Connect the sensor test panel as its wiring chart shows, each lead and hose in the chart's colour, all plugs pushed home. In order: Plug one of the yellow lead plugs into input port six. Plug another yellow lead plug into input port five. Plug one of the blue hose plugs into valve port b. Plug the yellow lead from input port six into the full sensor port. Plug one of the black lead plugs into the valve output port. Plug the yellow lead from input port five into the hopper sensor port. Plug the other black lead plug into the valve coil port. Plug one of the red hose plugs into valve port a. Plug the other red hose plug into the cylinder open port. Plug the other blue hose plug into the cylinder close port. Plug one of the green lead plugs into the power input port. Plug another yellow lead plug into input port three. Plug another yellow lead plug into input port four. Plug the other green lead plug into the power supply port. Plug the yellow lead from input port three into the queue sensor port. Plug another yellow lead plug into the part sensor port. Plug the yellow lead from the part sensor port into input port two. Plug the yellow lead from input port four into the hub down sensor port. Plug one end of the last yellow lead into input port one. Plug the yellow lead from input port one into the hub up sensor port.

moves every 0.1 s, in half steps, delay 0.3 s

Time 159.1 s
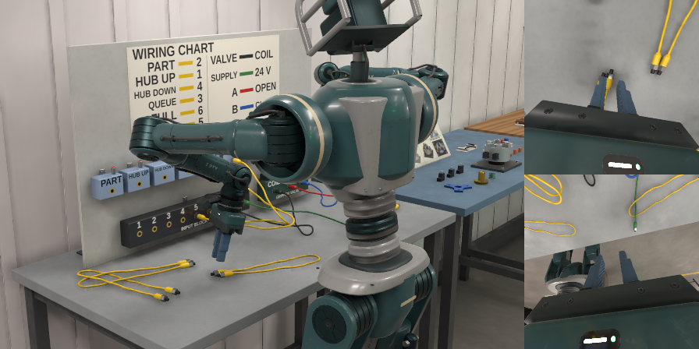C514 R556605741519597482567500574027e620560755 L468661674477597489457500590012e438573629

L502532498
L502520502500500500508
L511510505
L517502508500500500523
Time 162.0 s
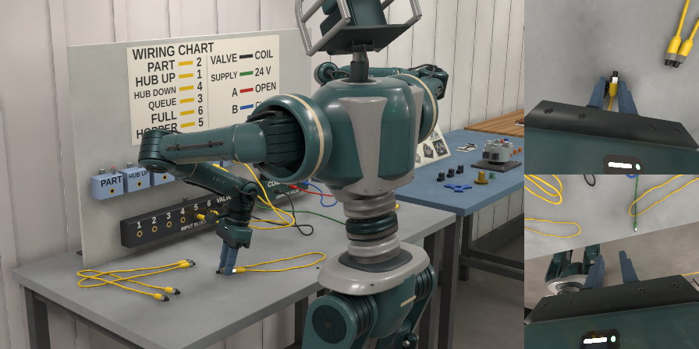C514 R556605741519597482567500574027e620560755 L475670678477597489455500590021e443581637

hold
hold
hold
hold
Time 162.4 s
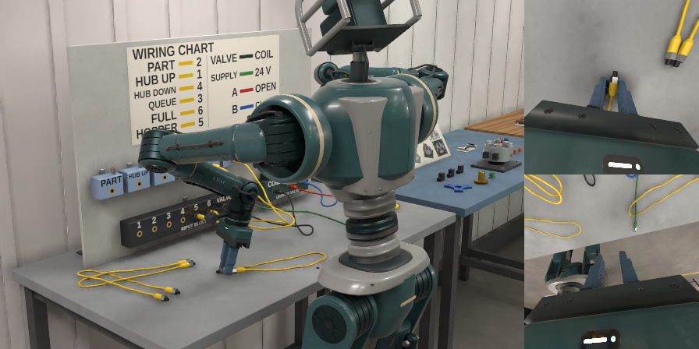C514 R556605741519597482567500574027e620560755 L475670678477597489456500590020e443581637

hold
hold
hold
hold
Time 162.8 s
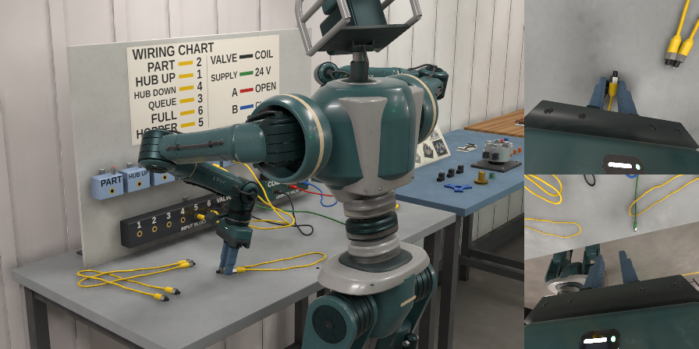C514 R556605741519597482567500574027e620560755 L475670678477597489456500590020e443581637

hold
hold
hold
hold
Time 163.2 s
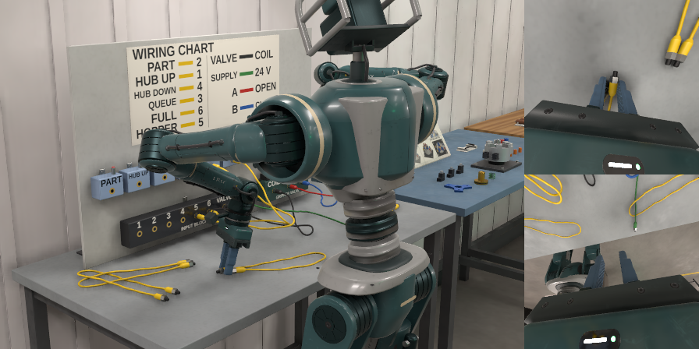C514 R556605741519597482567500574027e620560755 L475670678477597489456500590020e443581637

hold
hold
hold
hold
